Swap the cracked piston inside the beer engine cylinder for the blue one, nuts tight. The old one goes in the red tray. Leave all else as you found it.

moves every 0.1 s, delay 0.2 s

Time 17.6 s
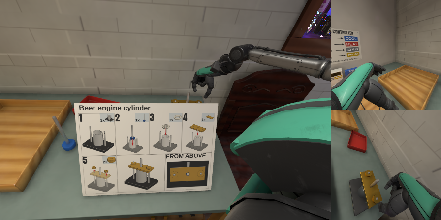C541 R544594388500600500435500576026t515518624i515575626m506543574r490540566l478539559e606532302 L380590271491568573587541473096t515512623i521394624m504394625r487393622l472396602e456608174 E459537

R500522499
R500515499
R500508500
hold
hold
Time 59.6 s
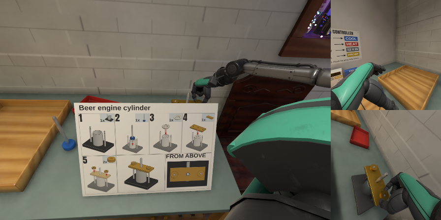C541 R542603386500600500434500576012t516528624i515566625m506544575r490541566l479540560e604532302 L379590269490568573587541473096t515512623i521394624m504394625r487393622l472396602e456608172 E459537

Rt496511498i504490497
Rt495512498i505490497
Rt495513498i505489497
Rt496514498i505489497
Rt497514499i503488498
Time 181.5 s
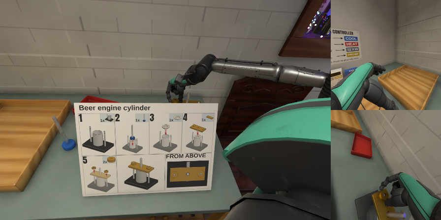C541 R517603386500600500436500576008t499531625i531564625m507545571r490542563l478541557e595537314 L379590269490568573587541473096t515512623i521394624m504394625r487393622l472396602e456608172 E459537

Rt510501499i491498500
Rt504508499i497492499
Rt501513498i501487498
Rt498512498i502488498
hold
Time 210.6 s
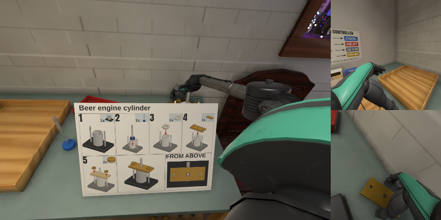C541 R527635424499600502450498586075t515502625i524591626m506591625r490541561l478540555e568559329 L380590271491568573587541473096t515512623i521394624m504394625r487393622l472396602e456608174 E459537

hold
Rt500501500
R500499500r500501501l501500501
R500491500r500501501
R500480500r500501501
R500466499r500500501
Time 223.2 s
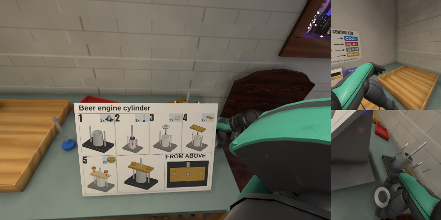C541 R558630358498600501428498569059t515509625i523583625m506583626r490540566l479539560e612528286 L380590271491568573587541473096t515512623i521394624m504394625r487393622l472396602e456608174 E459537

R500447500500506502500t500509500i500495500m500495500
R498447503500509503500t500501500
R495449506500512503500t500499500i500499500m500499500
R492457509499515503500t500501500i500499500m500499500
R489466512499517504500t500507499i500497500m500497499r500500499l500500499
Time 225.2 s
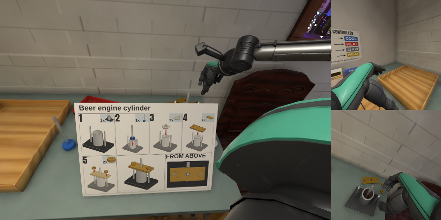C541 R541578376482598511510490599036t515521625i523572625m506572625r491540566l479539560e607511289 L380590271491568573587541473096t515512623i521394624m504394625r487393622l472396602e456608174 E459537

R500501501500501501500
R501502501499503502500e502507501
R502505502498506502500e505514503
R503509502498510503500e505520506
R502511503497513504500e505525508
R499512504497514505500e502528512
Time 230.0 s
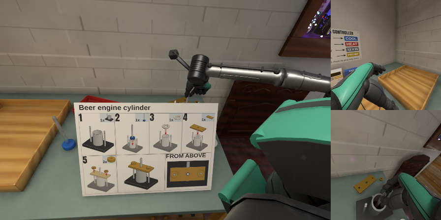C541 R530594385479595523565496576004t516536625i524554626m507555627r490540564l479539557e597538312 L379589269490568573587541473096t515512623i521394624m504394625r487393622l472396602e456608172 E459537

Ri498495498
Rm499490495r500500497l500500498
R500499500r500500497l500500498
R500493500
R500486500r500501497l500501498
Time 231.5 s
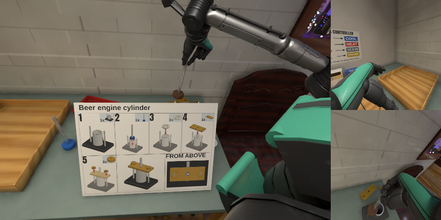C541 R517559386478595523563496577002t516537624i524554625m505554626r490543556l478541551e587534321 L379589269490568573587541473096t515512623i521394624m504394625r487393622l472396602e456608172 E459537

R444510506501498500500t500517494i498493497
R445512506501498500500
R446516506501498500500
R446517506501498500500
R446517506501498500500
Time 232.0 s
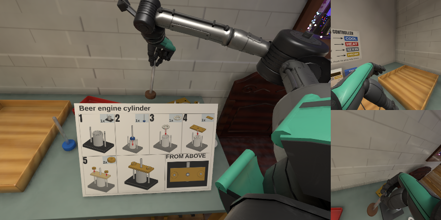C541 R489565391478595522561495579002t516537624i524554625m505554626r490543556l478541551e564532334 L380590271490568573587541473096t515512623i521394624m504394625r487393622l472396602e457608174 E459537

R445517506500498501500e450502507
R445517506500497501500e450501503
R446516506e449503499
R447516506501498500500e446505495
R447517506501498500500
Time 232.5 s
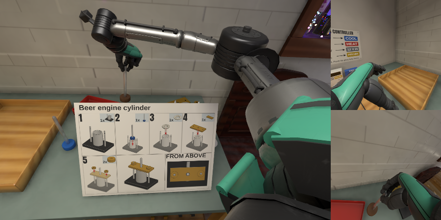C541 R461573393477595521558496582002t516537624i524554625m505554626r490543556l478541551e542532336 L379590269490568573587541473096t515512623i521394624m504394625r487393622l472396602e456608172 E459537

R447517506501498501500
R450519506501498501500
R464525504
R480531502
R493530502501499501500
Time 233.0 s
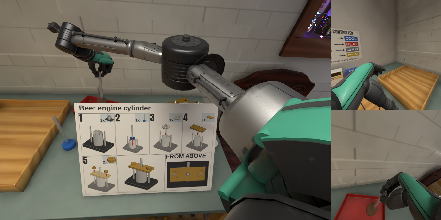C541 R434585397477595520555496583002t516537624i524554625m505554626r490543556l478541551e509538328 L380590271491568573587541473096t515512623i521394624m504394625r487393622l472396602e457608174 E459537

R500526502
R502515501
hold
Rt499517494
hold
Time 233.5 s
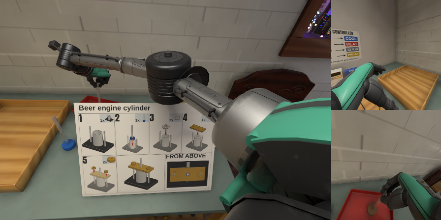C541 R432596398476595521555496584002t516537624i524554625m505554626r490543556l478541551e505544326 L380590271491568573587541473096t515512623i521394624m504394625r487393622l472396602e456608174 E459537

hold
hold
hold
R500499500501500498500
R499500499501500495500
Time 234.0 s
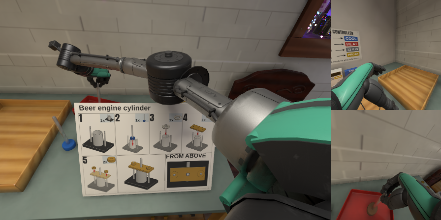C541 R433596398476595521555496584002t515537624i524554625m505554626r490543556l478541551e506544327 L380590271491568573587541473096t515512623i521394624m504394625r487393622l472396602e456608174 E459537

R498500499501500493500
R498501499502500492500
R499501499502500492500
R499502499
R500503499
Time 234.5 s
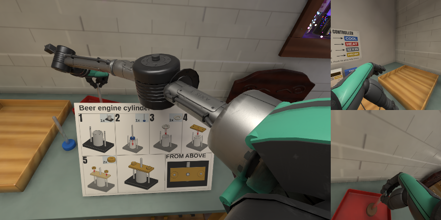C541 R433597398487596523554487583002t515537624i524554625m505554626r490543556l478541551e498545321 L380590271491568573587541473096t515512623i521394624m504394625r487393622l472396602e457608174 E459537

R501504500
R501504500
R500504500
R500499500t499516494i498492497
R500499499
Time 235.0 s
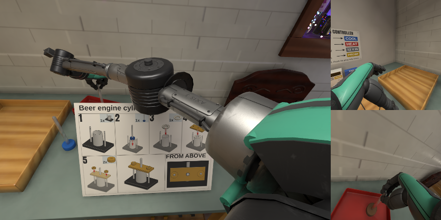C541 R433599398488596524554486583002t515537624i524554625m505554626r490543556l478541551e497546320 L380590271491568573587541473096t515512623i521394624m504394625r487393622l472396602e456608174 E459537

hold
R500499500
hold
hold
hold
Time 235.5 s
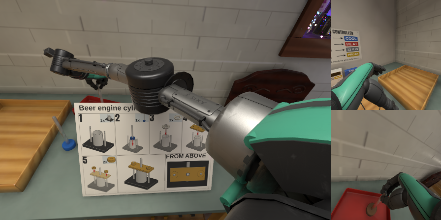C541 R433599398488597523554486583002t515537624i524553625m505554626r490543556l478541551e497545320 L380590271491568573587541473096t515512623i521394624m504394625r487393622l472396602e456608174 E459537

R500500500t499508498i499496499m500494498
Rt500499500i500501500m500501500
R500500499
Rt500498500i500502500m500502500
R500500500t500498500i500502500m500502500
Rt500497500i500503500m500503500
Rt500492500i500510500m500511499r500499502l501498502
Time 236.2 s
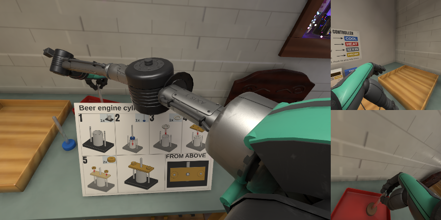C541 R432599398488597523554486583006t515535625i524556625m505556627r490543556l478541551e497546320 L380590271491568573587541473096t515512623i521394624m504394625r487393622l472396602e456608174 E459537

Rt500491500i500514499m501515498r500498506l501498505
Rm501511499r500498504l500499504
Ri500505500m501503499r500499507l500499503
Ri500500501r500499505l500500502
Rm501498500r500499505
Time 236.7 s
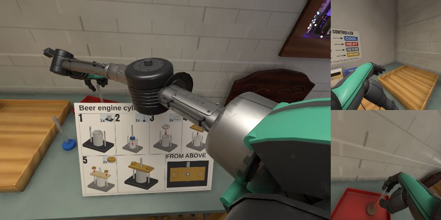C541 R432599398488597523554486583028t515526625i524569625m505570625r490541560l479540555e497546320 L380590271491568573587541473096t515512623i521394624m504394625r487393622l472396602e456608174 E459537

Rr500500502l500500502
Rr500500501
Rl500500502
hold
Rl501500502
R501492498t500496500i500504500m500504500
R502481495
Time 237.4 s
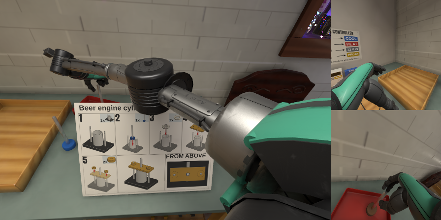C541 R432599398488597523554486583029t515525625i524569626m506569625r490540566l478539559e497546320 L380590271491568573587541473096t515512623i521394624m504394625r487393622l472396602e456608174 E459537

R500472487500499501500
R495469477499496502500
R489473465499492503500
R484483454499489504500e521490513
R482490448499488505500
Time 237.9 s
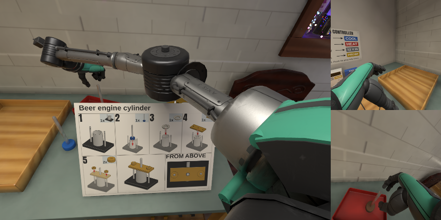C541 R430586389485596523549488586037t514521625i524573626m507572625r490540566l479539560e506540327 L380590271491568573587541473096t515512623i521394624m504394625r487393622l472396602e456608174 E459537

R481492446498488505500
R481491447498487505500
R481491447498487505500e502497501
R482498451498488504500e498499499
R484509456499490504500e496504498
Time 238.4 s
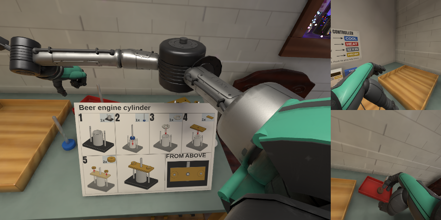C541 R419581360471594516529492595037t514521625i524573626m507572625r490540566l479539560e511538329 L379589269490568573587541473096t515512623i521394624m504394625r487393622l472396602e456608172 E459537

R489520468499493503500
R493523482499495502500
R497518493
R500509498
hold
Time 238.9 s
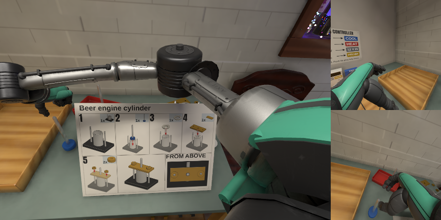C541 R415586351466593512519494598037t514521625i524573626m507572625r490540566l479539560e510539333 L380588276491568573587541473096t515512623i521394624m504394625r487393622l472396602e456606178 E459537

hold
R500499500
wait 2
R500501499t501503500i500498500m500499500
R499506497t501504500
R498513496t501508498i499496499m500497499r500500499l500500499
R496518497t500502500i500497500m500498500r499500500l500499500
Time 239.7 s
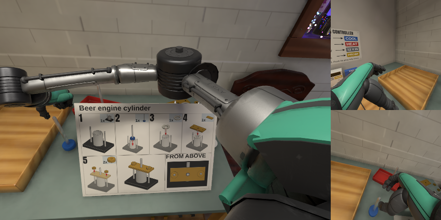C541 R415589347466593512519495598036t515521625i524572626m507572625r490540566l479539560e511542329 L380590271491568573587541473096t515512623i521394624m504394625r487393622l472396602e457608174 E459537

R495519498t500504499i500497499r499500500l500500499
R495516500t500508498i500495499m500496499r500500498l500500498
R496512501t500499500i500499500m500498500r501500500l500501500
R498507501i500501501l500500501
R499502500
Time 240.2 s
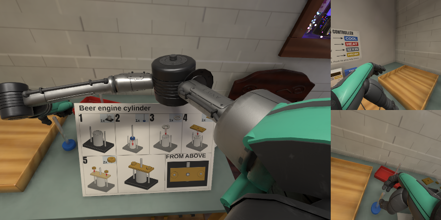C541 R413598346466593511519495598022t515531623i524566624m506568625r490540565l478539558e508547327 L380590271491568573587541473096t515512623i521394624m504394625r487393622l472396602e457608174 E459537

hold
hold
Rt500504500i500494500m500495500
hold
Rt500504500i500494499m500495500
Rt500504500i500494499m500495500
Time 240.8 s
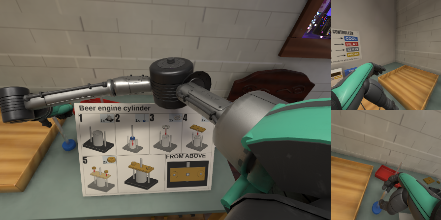C541 R412598350466593512519495598024t515527624i524566626m507566625r491540566l478539560e507545331 L380588276491568573587541473096t515512623i521394624m504394625r487393622l472396602e456606178 E459537

Ri500494500m500495500
Rt500503500i500496500m500495500
Rt500503500i500496500m500495500
Rt500504500i500495500m500495500
Rm500495500
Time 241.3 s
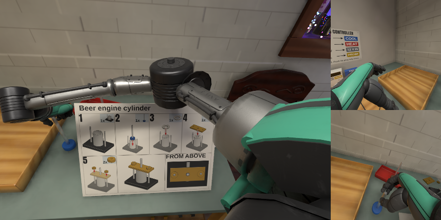C541 R412600346466593512519495598012t515532624i524557625m507559625r491540566l478539560e508547327 L380590271491568573587541473096t515512623i521394624m504394625r487393622l472396602e456608174 E459537

Rt499500500i500495500m500499500
Rt500505498i499499499m499497498
Rt501511497i498497498m499495497r499500498l501500498
Rt501514496i498497498m499494497r499500497
Rt501511496l501501497
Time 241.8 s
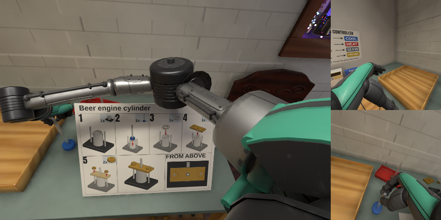C541 R412598350466593512519495598005t515534624i524553625m506556625r491540566l478539560e507545331 L380588276491568573587541473096t515512623i521394624m504394625r487393622l472396602e456606178 E459537

Ri499495498m500493497r500500497
Rt500510497r500500497l501500497
Rl500500498
Rr500500497l500500498
Rr500501497l500500498
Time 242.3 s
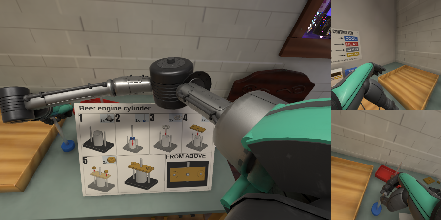C541 R412600346466593512519495598004t516536624i523553625m506555625r490540562l479540556e508547327 L380590271491568573587541473096t515512623i521394624m504394625r487393622l472396602e456608174 E459537

hold
Rr500501498l500501498
hold
R501499500
Ri500496499r500501499l500501499
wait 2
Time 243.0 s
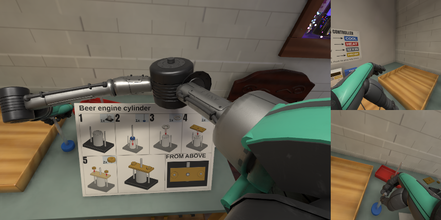C541 R412600346466593512519495598004t516535624i523553625m506555625r490541557l478541552e508547327 L380590271491568573587541473096t515512623i521394624m504394625r487393622l472396602e457608174 E459537

R500494500r500501499e500494501
R500488500
R500480500t500512496
R500477499t499511497i499497499
R500477499t500512495m499492496
R500482499t500514495i498496498m499491496
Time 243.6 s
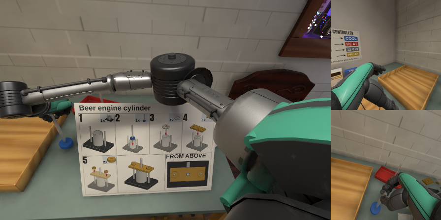C541 R412594346466593512519495598003t516536624i524552625m506556626r490542556l478542551e508544328 L380590271491568573587541473096t515512623i521394624m504394625r487393622l472396602e457608174 E459537

R501490500t500515494i498494497m499490495r499501500
Rt500515495
R500499500
Ri499495498
hold
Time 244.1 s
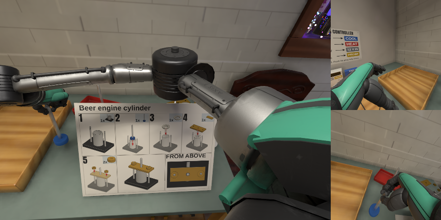C541 R412588346466593512519495598002t515537623i523552624m505555625r490543556l478542551e508542328 L380590271491568573587541473096t515512623i521394624m504394625r487393622l472396602e457608174 E459537

hold
R502488500
R506476501500501500500e504487503
R516466505500502500500e512482507
R527462509500503499500e520482510
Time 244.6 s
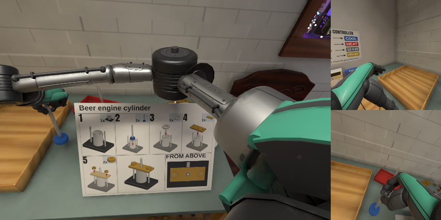C541 R412587346466593512519495598002t515537624i524552624m505556625r489543556l478542551e508542328 L380590271491568573587541473096t515512623i521394624m504394625r487393622l472396602e457608174 E459537

R537464512500505499500e528485512
R542469514500506499500e533488512
R546475515500506499500e536490511
R548479516500506499500e540493510
R550484516500506499500e541495508
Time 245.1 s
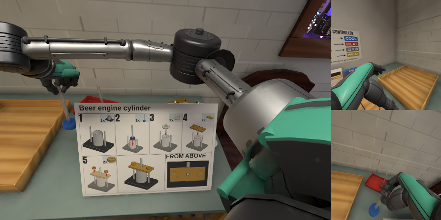C541 R429568352467593515526494596002t515537624i524552624m505556626r489543556l478542551e524533335 L380590271491568573587541473096t515512623i521394624m504394625r487393622l472396602e457608174 E459537

R551490517500506499500t499514495i499496499e543499506
R551493517500507499500e543499503
R552496517499507499500e542499500
R552496517499507499500
R552497517500507499500
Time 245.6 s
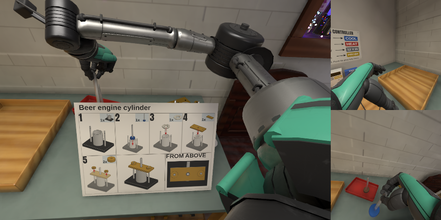C541 R451562358470594518535493593002t515537624i524552625m505556626r489543556l478542551e541531336 L379589269490568573587541473096t515512623i521394624m504394625r487393622l472396602e456608172 E459537

R551496517500507499500
R551496517500506499500
R551496516500506499500
R551496516500507498500
R551496516500507498500
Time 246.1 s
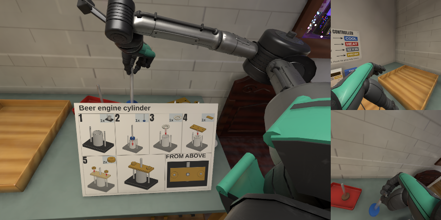C541 R482561369473594522547493588002t515537624i524551625m505556626r489543556l478542551e569533332 L380590271491568573587541473096t515512623i521394624m504394625r487393622l472396602e456608174 E459537

R551497517500507499500
R551497517500507499500
R551498517500507499500t498514495m500489494
R551498517500506499500
R550500516500506499500
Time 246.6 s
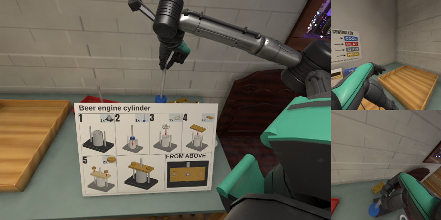C541 R507559377477594524557492582002t515537624i524551625m505556626r489543556l478542551e584534325 L380590271491568573587541473096t515512623i521394624m504394625r487393622l472396602e456608174 E459537

R543508513500506499500
R533517510501505499500
R518521506
R506520502
R501512500500500500500
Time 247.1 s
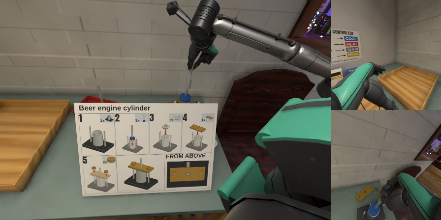C541 R530563385481595527565491576002t515537624i524551625m505556625r489543556l478542551e597535314 L380590271491568573587541473096t515512623i521394624m504394625r487393622l472396602e456608174 E459537

R500504499
hold
hold
hold
R500503501
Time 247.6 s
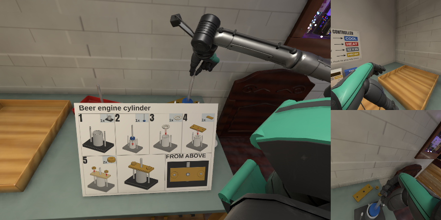C541 R532568386482595527565491576002t515537624i524551625m505556625r489543556l478542551e599536312 L380590271491568573587541473096t515512623i521394624m504394625r487393622l472396602e456608174 E459537

R500506502
R500505502
hold
hold
hold
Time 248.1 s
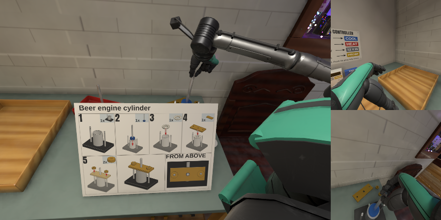C541 R532570386482594527565491575001t515537624i524551625m505556625r489543556l478542551e598536312 L380590271491568573587541473096t515512623i521394624m504394625r487393622l472396602e456608174 E459537

hold
hold
R501501499
R501502499
R501503500
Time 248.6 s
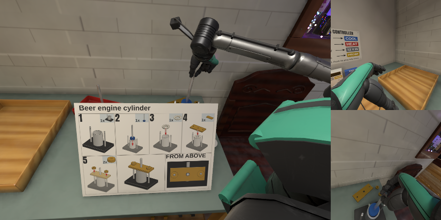C541 R532570386482594527565491575001t515537624i524551625m505556625r489543556l478542551e598536312 L380590271491568573587541473096t515512623i521394624m504394625r487393622l472396602e456608174 E459537

R501504500
R501504500
R500504499
R500503500
R500503500
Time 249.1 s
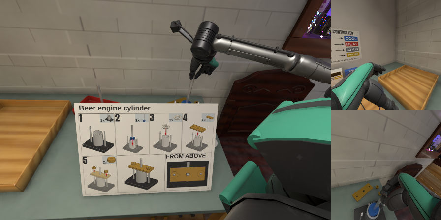C541 R532573386482595527565491575001t515537624i524551625m505556625r489543556l478542551e599536312 L380590271491568573587541473096t515512623i521394624m504394625r487393622l472396602e456608174 E459537

hold
hold
hold
R499507499
R499515499
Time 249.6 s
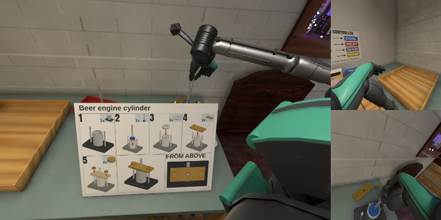C541 R532574386482594527565491575001t515537624i524551625m505556625r489543556l478542551e599536312 L380590271491568573587541473096t515512623i521394624m504394625r487393622l472396602e456608174 E459537

R499522499
R499523499
R499524498
R499523498
R499521499
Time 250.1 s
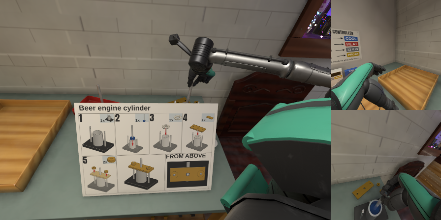C541 R532582386482595527565491575001t515537624i524551625m505556625r489543556l478542551e599536312 L380590271491568573587541473096t515512623i521394624m504394625r487393622l472396602e456608174 E459537

R499517499
R499510499
hold
hold
hold
